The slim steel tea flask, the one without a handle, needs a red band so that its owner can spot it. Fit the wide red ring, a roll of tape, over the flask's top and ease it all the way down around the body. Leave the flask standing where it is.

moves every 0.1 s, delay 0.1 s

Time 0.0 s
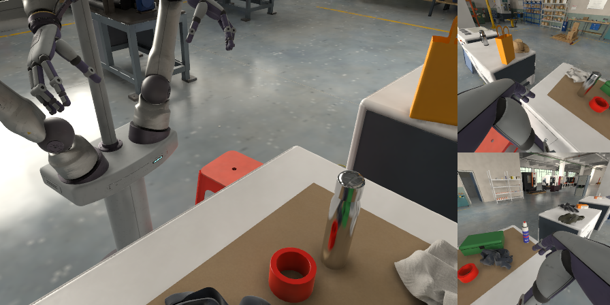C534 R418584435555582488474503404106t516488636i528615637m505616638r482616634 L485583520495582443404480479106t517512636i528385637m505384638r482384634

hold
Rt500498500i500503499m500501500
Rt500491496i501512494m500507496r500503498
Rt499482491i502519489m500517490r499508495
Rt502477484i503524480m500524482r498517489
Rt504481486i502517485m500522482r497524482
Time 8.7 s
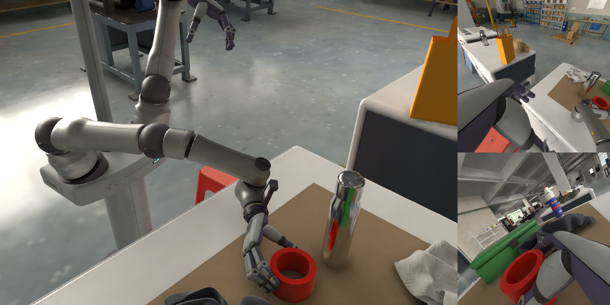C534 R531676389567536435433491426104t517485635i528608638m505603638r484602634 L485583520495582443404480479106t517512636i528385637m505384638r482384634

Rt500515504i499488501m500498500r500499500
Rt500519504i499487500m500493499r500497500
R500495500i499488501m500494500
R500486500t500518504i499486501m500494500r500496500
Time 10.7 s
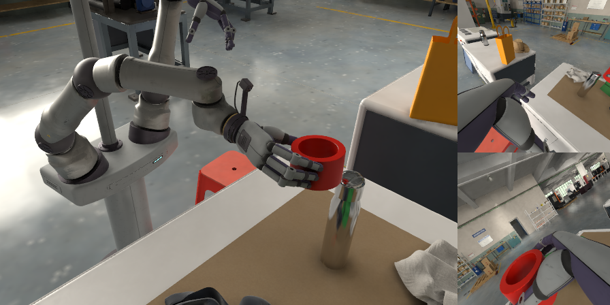C534 R543604400596529493497488401097t517490636i527605638m505603638r484599634 L485583520495582443404480479106t517512636i528385637m505384638r482384634

R537502509499495499500
R529505506
R519504504
R509502501
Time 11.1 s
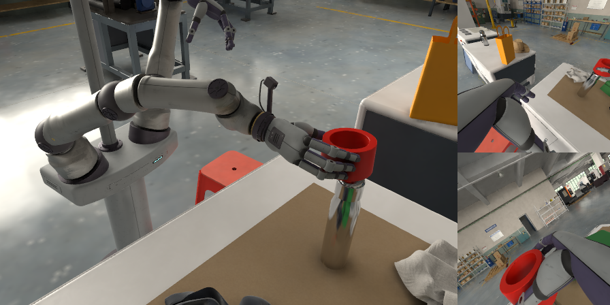C534 R557605404596528499503487401097t517490636i527605638m505603638r484599634 L485583520495582444404480479106t517512636i528385637m505384638r482384634

hold
hold
hold
R501505500501500498500
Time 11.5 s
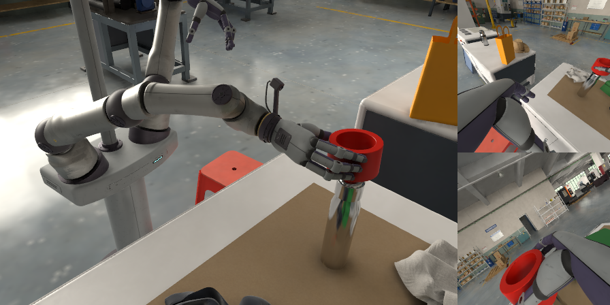C534 R559605404596528499503487401097t517490636i527605638m505603638r484599634 L485583520495582443404480479106t517512636i528385637m506384638r482384634

R501510500502500498500
R501514500t501517504i499486501
R501514499501500499500
R501516499501500500500
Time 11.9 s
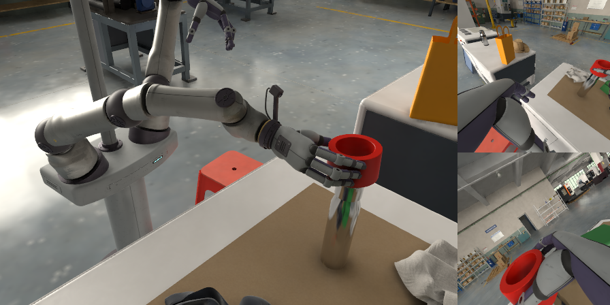C534 R559610404597526500503489401097t517490636i527605638m506603638r484599634 L485583520495582443404480479106t517512636i528385637m506384638r482384634

R501515499501500501500
R501516499501500502500
R501517500
R501519500501500502500
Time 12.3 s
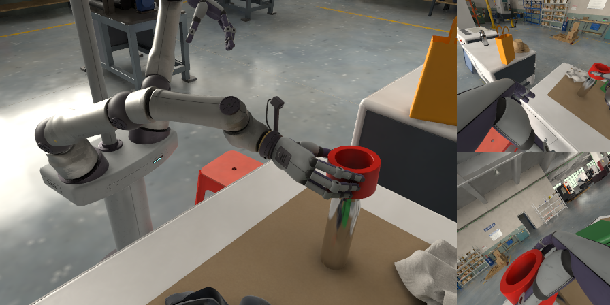C534 R559617404596527500503490401097t516490636i527605638m506603638r484599634 L485583520495582443404480479106t517512636i528385637m505384638r482384634

R501521500
R501524500501500502500
R501525501
R500527500500500502500
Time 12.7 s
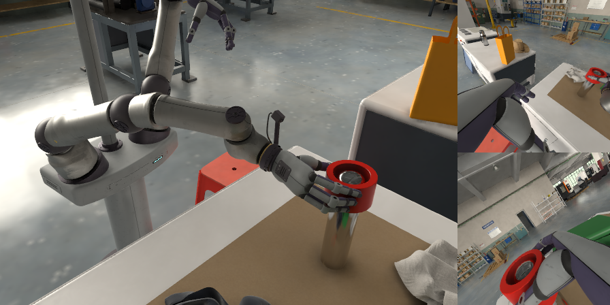C534 R560628404595530501503491400097t516490636i527605638m506603638r484599634 L485583520495582443404480479106t517512636i528385637m506384638r482384634

R500530500501500502500
R500532500
R501534500501501501500t502516504
R501533500
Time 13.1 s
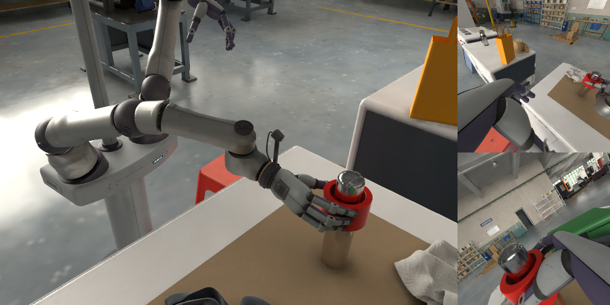C534 R560641404595532501503493400098t516490636i527605638m506603638r484599634 L485583520495582443404480479106t517512636i528385637m506384638r482384634

R500534500500500502500
R499533500
R500534500
R501533501
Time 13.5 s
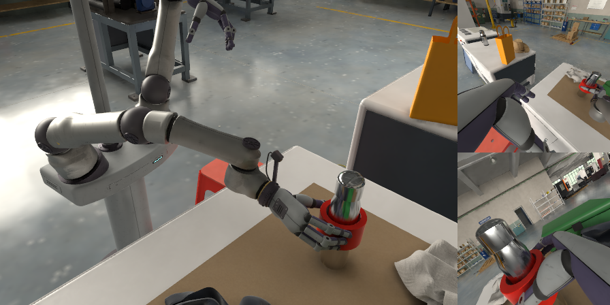C534 R560656404594533501504493400097t517490636i527605638m506603638r484599634 L485583520495582443404480479106t517512636i528385637m506384638r482384634

R500532500
R499529500
R500526500
R500521500
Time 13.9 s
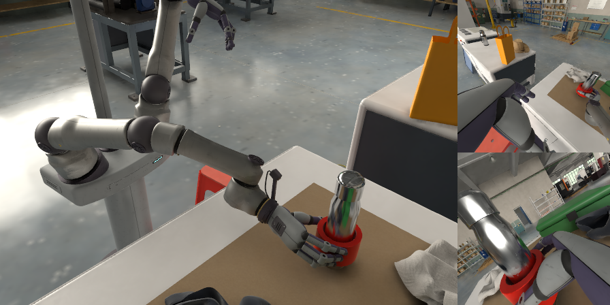C534 R560669404594533501504493400097t517490636i527605638m505603638r484599634 L485583520495582443404480479106t517512636i528385637m505384638r482384634

R500518500
R500513500
R500510500
R499504499
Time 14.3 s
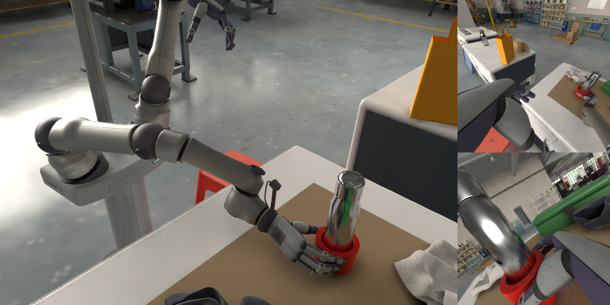C534 R560675404594533501503492400097t517490636i527605638m505603638r484599634 L485583520495582443404480479106t517512636i528385637m505384638r482384634

hold
R500501500
hold
Rt500512503i499489501m500496500
Rt500504501i500496500m500499500r500499500
R499501500t500499500i500501500m500501500r500501500
